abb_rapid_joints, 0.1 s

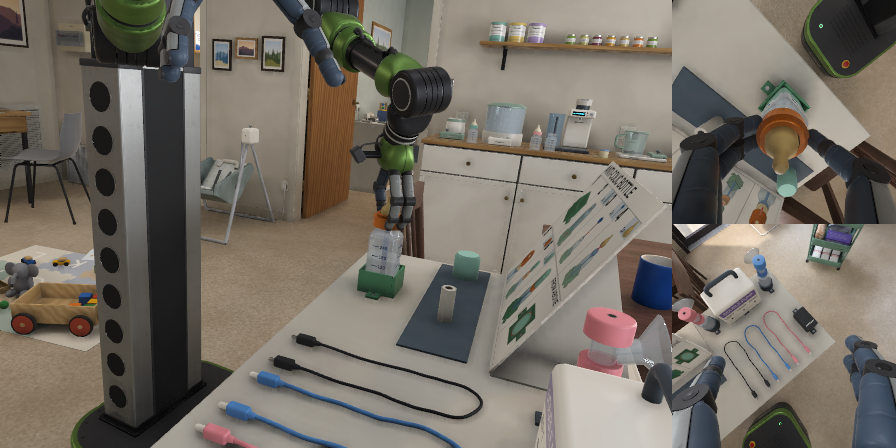R joints 39 14 109 44 -98 86, 549 -492 379, 43 -25 -87, -50 -87 0, 126, tips 0 -75 146, 12 74 147, -12 74 147. L joints -32 38 34 -10 -111 -15, 520 -37 141, 0 0 -100, -69 73 0, 45, tips 0 31 144, 12 -31 146, -12 -31 146. Torso joints 817. Camera 805 -854 369, -41 87 -28, 89 45 7
T_ROB_R: MoveAbsJ [39.4,13.6,109.1,44.5,-97.5,85.7], vmax, fine, tool0;
T_ROB_R: g_MoveTo 126.1;
T_ROB_R: Set_thumb [0.0,-74.9,145.6];
T_ROB_R: Set_index [11.5,73.7,146.7];
T_ROB_R: Set_middle [-11.5,73.7,146.7];
T_ROB_L: MoveAbsJ [-32.3,38.3,33.8,-9.8,-110.9,-14.6], vmax, fine, tool0;
T_ROB_L: g_MoveTo 45.0;
T_ROB_L: Set_thumb [0.0,31.1,144.4];
T_ROB_L: Set_index [11.5,-31.1,146.2];
T_ROB_L: Set_middle [-11.5,-31.0,146.1];
Set_torso [817.5];

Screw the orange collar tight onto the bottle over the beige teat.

T_ROB_R: Set_index [11.5,73.6,146.8];
T_ROB_R: Set_middle [-11.5,73.6,146.8];
T_ROB_L: MoveAbsJ [-33.7,36.6,36.7,-17.2,-109.6,-26.2], vmax, fine, tool0;
T_ROB_L: g_MoveTo 30.1;
T_ROB_L: Set_thumb [0.0,14.1,140.4];
T_ROB_L: Set_index [11.5,-17.1,143.2];
T_ROB_L: Set_middle [-11.5,-17.0,143.1];
